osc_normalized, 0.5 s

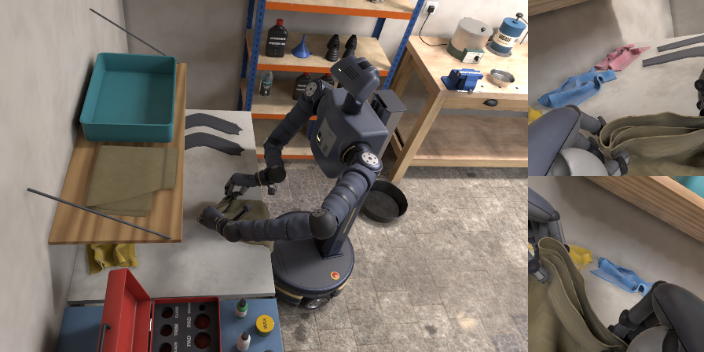R 508 41 870, 52 6 -85, 82 -33 47, 0, tips 16 35 125, 22 50 126, 3 47 126, -12 47 122, -27 49 109. L 593 141 875, -13 -42 -90, -62 74 -26, 0, tips 24 -55 118, 21 -71 125, 5 -40 122, -12 -55 122, -27 -87 110. Base. Camera 850 1087 2204, -28 -62 -73, -95 28 13

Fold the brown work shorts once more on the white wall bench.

[0.000, 0.000, 0.000, 0.000, 0.000, 0.000, 1.00, 0.000, 0.000, 0.000, 0.000, 0.000, 0.000, 0.000, 0.000, 0.000, 0.000, 0.000, 0.000, 0.000, 0.000, 0.000, -0.002, 0.000, 0.001, 0.000, 0.000, 0.000, 1.00, 0.000, 0.000, 0.000, 0.000, 0.000, 0.000, 0.000, 0.000, 0.000, 0.000, 0.000, 0.000, 0.000, 0.000, 0.000, 0.003, 0.000, -0.001]
